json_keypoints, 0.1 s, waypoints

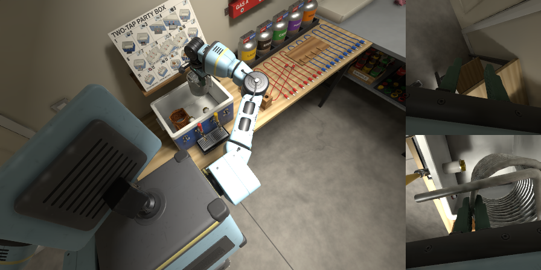R 500 -452 345, 0 0 -100, 100 4 0, 7. L 412 408 308, 49 9 -87, 74 -57 36, 38. Base. Camera -145 -154 1079, 46 -15 -87, -56 -81 -16
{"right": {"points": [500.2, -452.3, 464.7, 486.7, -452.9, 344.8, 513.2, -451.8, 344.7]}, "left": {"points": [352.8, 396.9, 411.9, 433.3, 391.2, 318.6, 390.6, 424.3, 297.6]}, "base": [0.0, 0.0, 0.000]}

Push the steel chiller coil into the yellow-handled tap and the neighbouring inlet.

{"right": {"points": [518.4, -460.6, 414.6, 508.9, -460.6, 294.6, 529.4, -461.0, 294.7]}, "left": {"points": [351.3, 396.8, 411.5, 432.4, 390.7, 318.6, 390.0, 424.0, 297.5]}, "base": [0.0, -0.1, 0.000]}
